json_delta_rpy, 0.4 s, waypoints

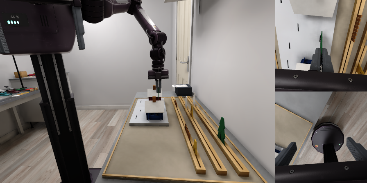R 438 69 378, 0 0 -100, 0 -100 0, 110. L 124 532 136, 0 0 -100, 56 83 0, 2. Base. Camera 739 104 349, -87 41 -27, 45 89 -7

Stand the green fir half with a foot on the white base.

{"right": {"position": {"x": 0.0, "y": 0.0, "z": 0.1}, "rotation": {"roll": 0.1, "pitch": -0.1, "yaw": 0.0}}, "left": {"position": {"x": -1.4, "y": -2.9, "z": -8.5}, "grip": 0.00}}
